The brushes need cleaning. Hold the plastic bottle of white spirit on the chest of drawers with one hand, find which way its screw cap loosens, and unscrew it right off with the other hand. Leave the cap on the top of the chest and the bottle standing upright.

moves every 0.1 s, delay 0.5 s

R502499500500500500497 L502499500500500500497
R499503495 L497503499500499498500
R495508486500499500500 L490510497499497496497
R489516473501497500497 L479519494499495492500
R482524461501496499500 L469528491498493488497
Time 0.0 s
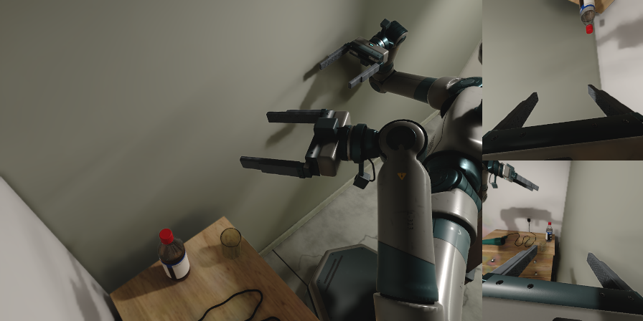C547 R578637474419531450447500585128e662685547 L507606363415533542458508409128e562630264

R478530453501496499497 L462536489498491485500
R476532449501495499500 L459539488498490484497
R477533448501495499497 L460539488498490484500
R477532449501495499500 L461539488498490484497
R478532449501495499497 L462539489498490484500
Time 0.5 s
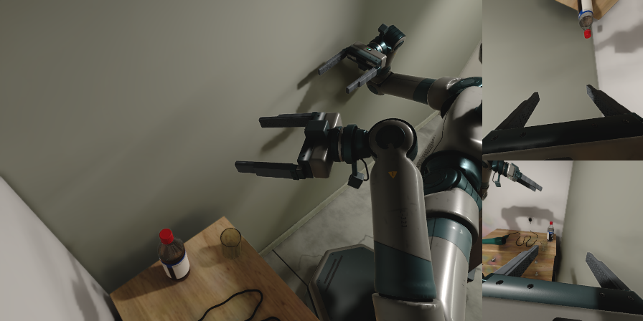C547 R575642467421532448445500583122e656688544 L501612362416540537463510407119e563628263

R477533449501496499500 L462540489498490484497
R477533448501496499497 L462540490497490484500
R477533448501495499500 L462541490497490484497
R477533449501495499497 L463541491498490484500
R477532449501495499500 L465542491498490484497
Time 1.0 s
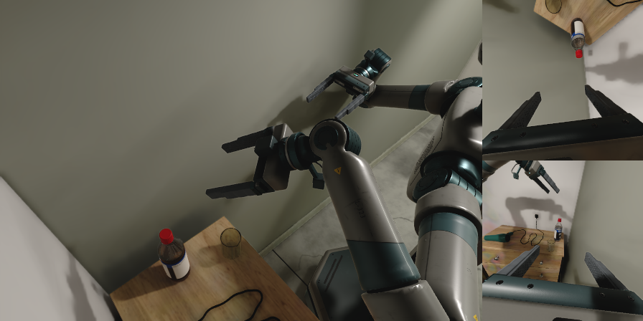C547 R563658443426534442438500579113e640699530 L481631356425563523482514403110e565614266

R477532449501495499497 L466542492498490484500
R477532449501495499500 L467543492498490484497
R477533449501495499500 L470544493498491485500
R477533449501496499500 L473543494498491486500
R477533449501496499500 L479538496498492488500
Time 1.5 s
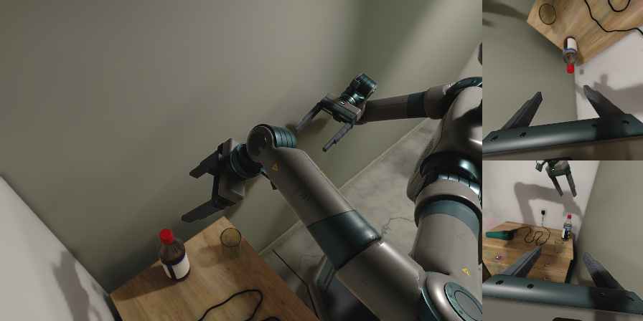C547 R553671423430536438434499575107e629710512 L466647352439578511498513401104e558600277

R477532449501496499500 L486530497499494490500
R477532449501495499500 L493519499499496494500
R478532449500495499500
R478532450500495499500 L501502500
R479530453501496499500 L502499500
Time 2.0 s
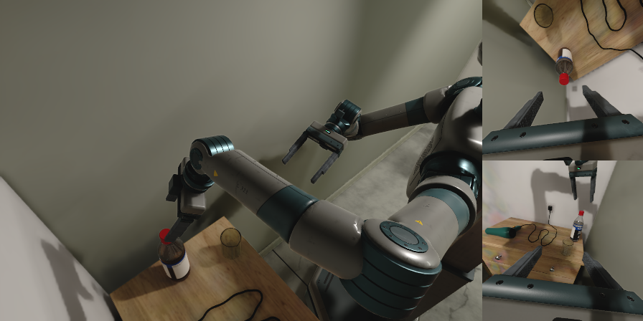C547 R541686398436539434428499570104e623717495 L451668349459591500516508402101e546595293

R481526460501497499500
R485520469501497500500
R490513481500498500500
R496506491
hold
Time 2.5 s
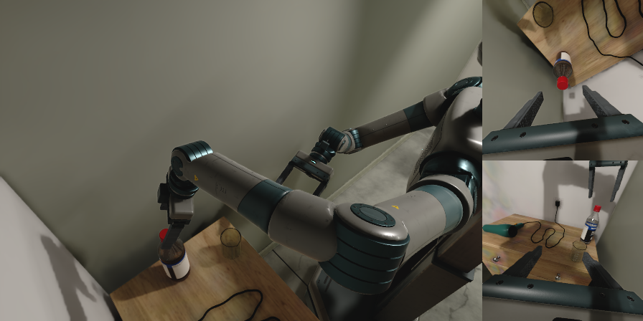C547 R532699378441540430424500565104e618720479 L450672348463593499519506402101e542595297

hold
hold
hold
hold
hold
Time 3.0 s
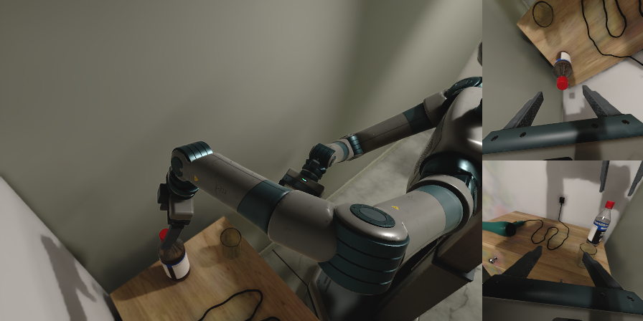C547 R528705370443541429422500562104e616720473 L450672348462593499519506402101e542595297

R502498501 L503498500
R503497501 L504497500
hold
hold
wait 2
L500502501500500496460
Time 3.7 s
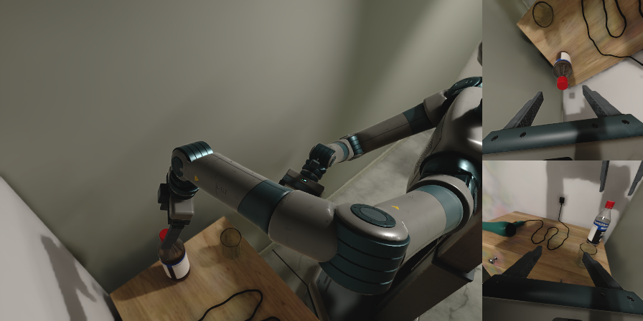C547 R528705370443541429422500562104e616720473 L450671348462593499519506402101e542595297

L499505501500500492460
L498510501500500487462
L498513501501500485500
L499516501501500483500
L500516501501500482500
L501515501501500483500
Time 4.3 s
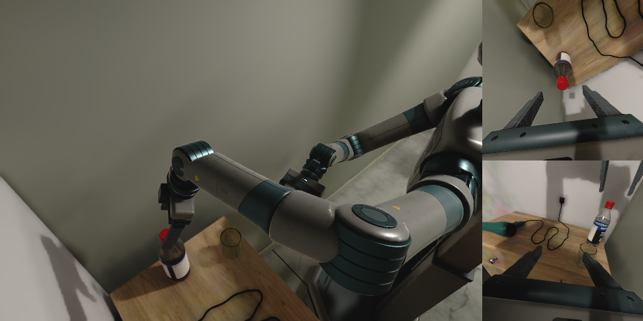C547 R528704370443541429422500562104e616720473 L450672348465594499519506402077e541595299

L502514502500500485500
L503513501500500490500
L503512501500500494500
L503507500
hold
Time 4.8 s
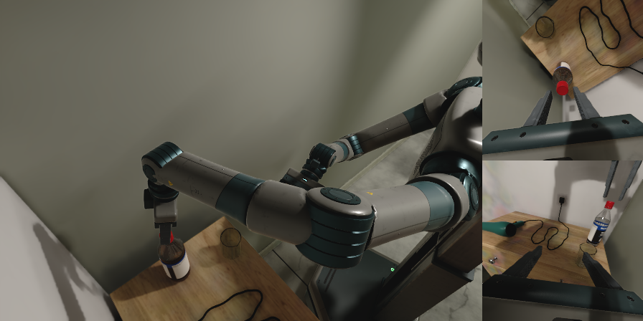C547 R528705370443541429422500563104e616720473 L449679348490600500520502402054e532600311

R502499500
hold
hold
R501499501500500500497 L502500500500501500474
hold
